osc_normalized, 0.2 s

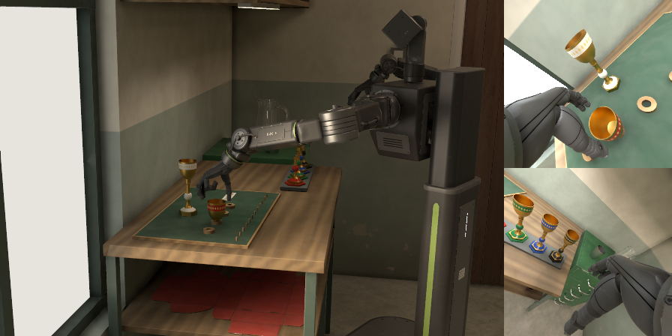R 441 -339 1030, 0 0 -100, 97 26 0, 81, tips 13 -10 103, 18 89 104, 3 90 105, -11 90 102, -24 88 86. L 370 592 860, 0 0 -100, -88 -47 0, 68, tips 12 1 105, 20 -79 106, 6 -80 106, -9 -33 55, -18 -34 49. Base. Camera -925 1950 1394, 63 -74 -23, -76 -65 1

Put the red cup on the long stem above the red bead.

[0.000, 0.000, 0.000, 0.000, 0.000, 0.000, -1.00, 0.000, 0.000, 0.000, 0.000, 0.000, 0.000, 0.000, 0.000, 0.000, 0.000, 0.000, 0.000, 0.000, 0.000, 0.000, 0.028, -0.044, -0.067, 0.000, 0.000, 0.000, -0.68, 0.000, 0.000, 0.000, 0.000, 0.000, 0.000, 0.000, 0.000, 0.000, 0.000, 0.000, 0.000, 0.000, 0.000, 0.000, 0.000, 0.000, 0.000]
